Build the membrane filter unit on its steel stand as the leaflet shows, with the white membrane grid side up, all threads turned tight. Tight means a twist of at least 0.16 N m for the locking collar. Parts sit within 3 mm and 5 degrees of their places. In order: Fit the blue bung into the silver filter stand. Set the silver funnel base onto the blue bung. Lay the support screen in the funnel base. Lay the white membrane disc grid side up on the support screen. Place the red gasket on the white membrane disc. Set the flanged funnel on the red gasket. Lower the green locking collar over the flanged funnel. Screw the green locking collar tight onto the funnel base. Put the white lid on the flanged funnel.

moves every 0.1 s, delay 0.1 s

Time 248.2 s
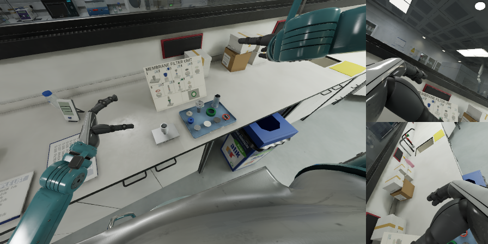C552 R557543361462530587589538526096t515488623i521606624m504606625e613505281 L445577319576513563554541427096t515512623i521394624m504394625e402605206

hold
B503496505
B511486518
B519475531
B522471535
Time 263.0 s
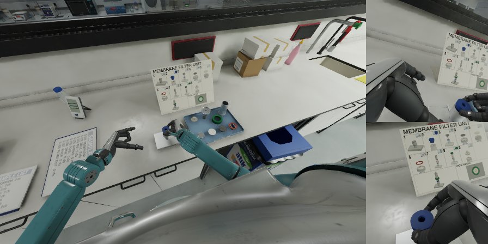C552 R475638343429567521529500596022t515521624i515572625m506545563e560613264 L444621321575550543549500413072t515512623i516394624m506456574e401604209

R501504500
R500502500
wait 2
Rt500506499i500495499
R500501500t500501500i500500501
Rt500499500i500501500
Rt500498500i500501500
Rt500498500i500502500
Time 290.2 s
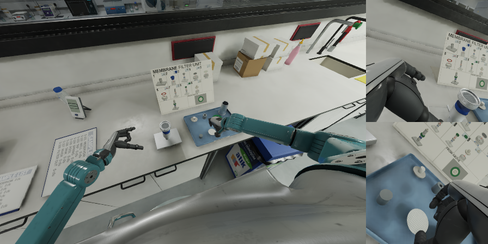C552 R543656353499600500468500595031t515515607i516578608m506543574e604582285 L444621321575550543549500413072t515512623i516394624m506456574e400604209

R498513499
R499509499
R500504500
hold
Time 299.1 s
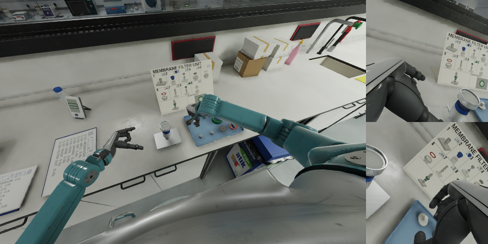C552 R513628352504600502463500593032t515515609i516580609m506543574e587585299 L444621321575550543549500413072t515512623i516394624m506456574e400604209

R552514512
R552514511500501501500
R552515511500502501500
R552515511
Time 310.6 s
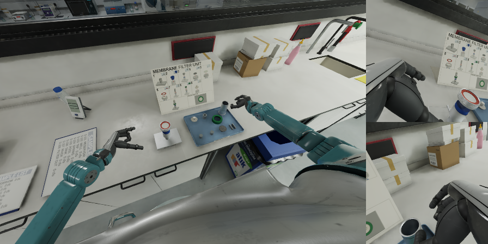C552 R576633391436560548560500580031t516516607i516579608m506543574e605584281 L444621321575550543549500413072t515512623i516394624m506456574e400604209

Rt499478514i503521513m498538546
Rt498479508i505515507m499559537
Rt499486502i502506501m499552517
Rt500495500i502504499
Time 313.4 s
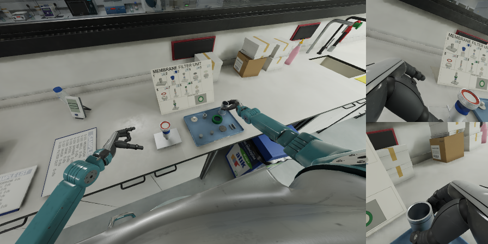C552 R569646396436560548560500580041t516518625i521574626m504575625e594590288 L444621321575550543549500413072t515512623i516394624m506456574e400604209

Rt500504499i500496499m500499499
Rt500511498i500493498m500499499
Rt501518497i500490498m500497499
R500498500i500490498m500496499
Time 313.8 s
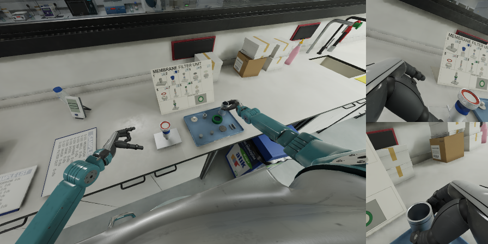C552 R569646396436560548560500580039t515518624i521572625m504573625e594590288 L444621321575550543549500413072t515512623i516394624m506456574e400604209

R500491500t501517497i500489498m500495499
R500482500
R496470497
R492461494500499500500e517492489
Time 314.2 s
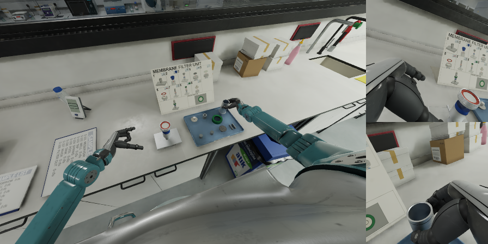C552 R569641396436560548560500580038t515519624i521572626m504573625e595589287 L444621321575550543549500413072t515512623i516394624m506456574e400604209

R483457488500497500500e519490489
R473460483500494500500e516492489
R465468477500493500500e511497488
R461474474500492500500
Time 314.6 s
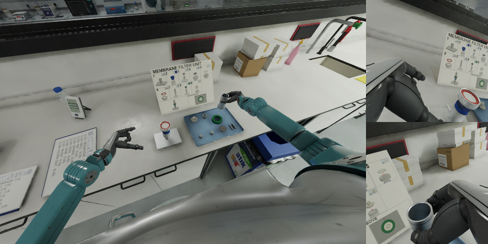C552 R560624391434561544556500583038t515519624i521572626m504573625e602587281 L444621321575550543549500413072t515512623i516394624m506456574e400604209

R458481472500492500500
R456486472500492501500
R455489471500491501500
R455489471500491500500
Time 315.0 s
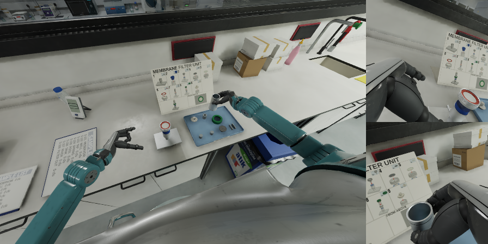C552 R542617379429560537547500589038t515519624i521572626m504573625e603589277 L444621321575550543549500413072t515512623i516394624m506456574e400604209

R456490471500491500500e494507499
R456490471500491501500e493507501
R455490471500491501500e490508502
R455489471500492500500
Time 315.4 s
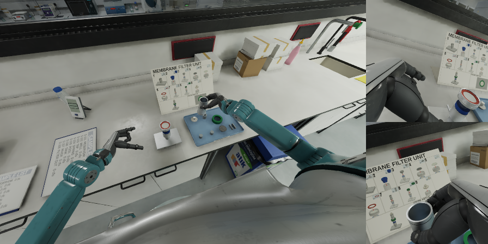C552 R523612366425560528535500594038t515519624i521572626m504573625e600592276 L444621321575550543549500413072t515512623i516394624m506456574e400604209

R456489471500492500500
R457490471500491500500t503517497
R459490473500492500500
R463491476499493500500
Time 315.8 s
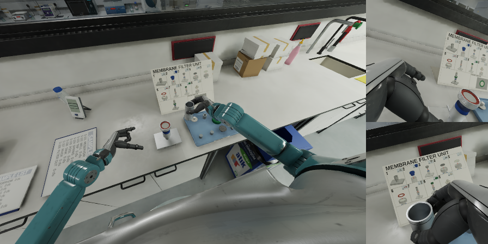C552 R504608354423561519524500597038t516519625i521572626m504573625e593597277 L444621321575550543549500413072t515512623i516394624m506456574e400604209

R471492481499494501500e486505506
R480495487500496501500e491503505
R490497493e495502502
R497499497500499500500
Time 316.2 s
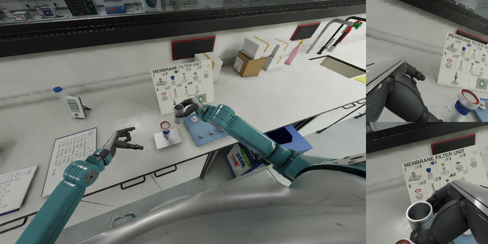C552 R493605346421560513517500599038t516519625i521572626m504573625e586600279 L444621321575550543549500413072t515512623i516394624m506456574e401604209

R500500500
hold
R499500500
R494500499
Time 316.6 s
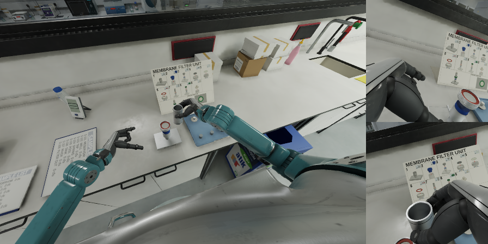C552 R492605346421560513516500599038t516519625i521572626m504573625e586600279 L444621321575550543549500413072t515512623i516394624m506456574e400604209

R487500498
R478500497501500499500
R472501496
R470503496
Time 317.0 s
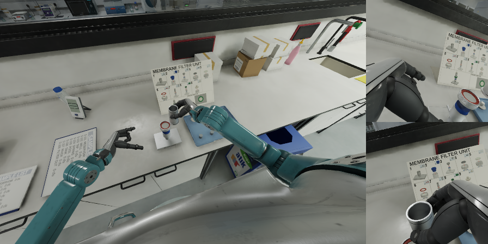C552 R486606345422561513516499599038t516519625i521572626m504573625e580603280 L444621321575550543549500413072t515512623i516394624m506456574e400604209

R472505496
R481508497
R491510498
R497509499
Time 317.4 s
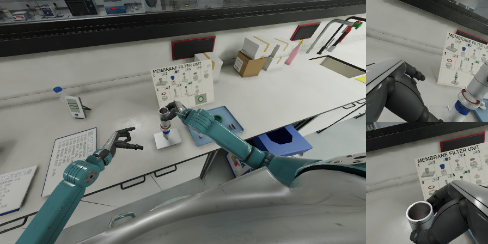C552 R476608344422561513516499599038t516519625i521572626m504573625e570606280 L444621321575550543549500413072t515512623i516394624m506456574e401604209

R500507500t501516496i499488497
R500506500
R501506500500500499500
hold
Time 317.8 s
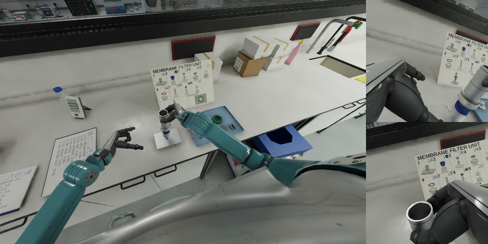C552 R475612344422561513516499599038t516519624i521571625m504572625e569607279 L444621321575550543549500413072t515512623i516394624m506456574e400604209

hold
R500501500
hold
Rt500513498i500492498m501496499
Rt500504500i500497500m500499500
Rt500499500i500501500m500501500
R500500500t500499500i500501500
Rt500499500i500502500m500502500
Rt500498500i500502500m500503500
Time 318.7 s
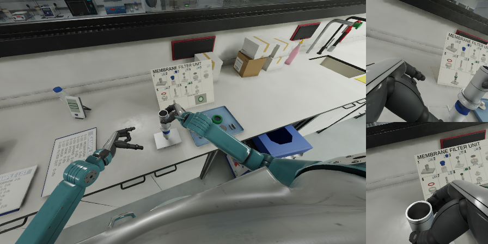C552 R475612344422562513516499599042t517517624i521574626m504574625e569607279 L444621321575550543549500413072t515512623i516394624m506456574e400604209

Rt500495500i500507500m500506500
Rt499490500i500512500m500511500
Rt499486500i500516500m500515500
Rt499485500i500515500m500515500
Rt499491500
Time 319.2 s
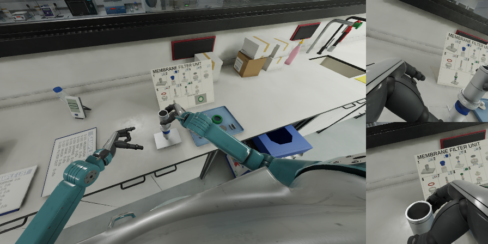C552 R475612344422562513516499599063t516508625i521586626m504585625e569607279 L444621321575550543549500413072t515512623i516394624m506456574e400604209

hold
hold
hold
R501499500
R505496499e507497502
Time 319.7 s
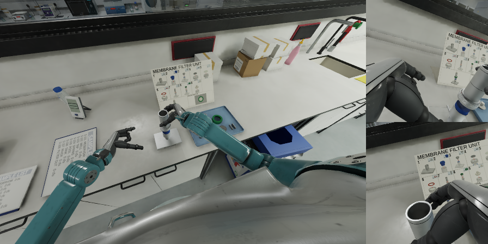C552 R475612344422561513516499599082t515498625i521595626m504595625e569607279 L444621321575550543549500413072t515512623i516394624m506456574e400604209

R512493498e513495501
R523489497e523493499
R534486496e533490498
R543491501500501499500e540486496
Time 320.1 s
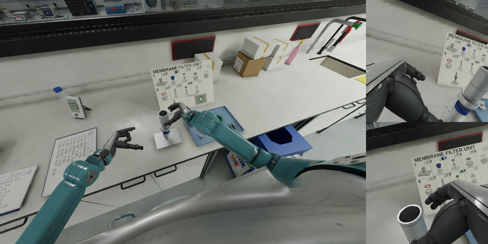C552 R483609343422562513516499599082t515499625i521595626m504595625e575606279 L444622321575550543549500413072t515512623i516394624m506456574e401604209

R549502508499503498500e543483493
R549512515499504497500e540481491
R547520519499505497500e534482491
R545524522499505497500
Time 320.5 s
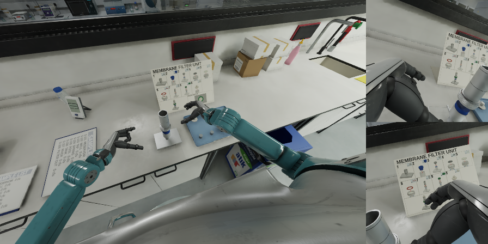C552 R503610347425564516521499598082t515499625i521595626m504595625e591599276 L444621321575550543549500413072t515512623i516394624m506456574e400604209

R545525522499505496500
R544525522499505496500
R544525522498505496500
R544525522498505496500
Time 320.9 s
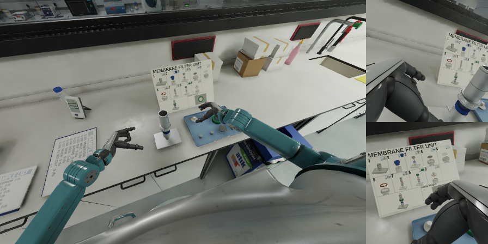C552 R522621356430568520527500596082t515499625i521595626m504595625e602592273 L444621321575550543549500413072t515512623i516394624m506456574e400604209

R544525522499506496500
R544525522499506496500e509490502
R544526522499505496500e507489505
R544526522499505496500e504492506
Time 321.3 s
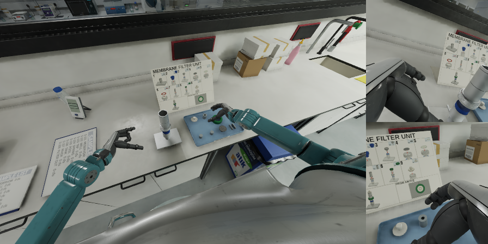C552 R541632365435572524535501594082t515499625i521595626m504595625e607587273 L444621321575550543549500413072t515512623i516394624m506456574e400604209

R542527521499505496500e501495507
R538529519499505497500
R533528517499504497500
R522525511499503498500
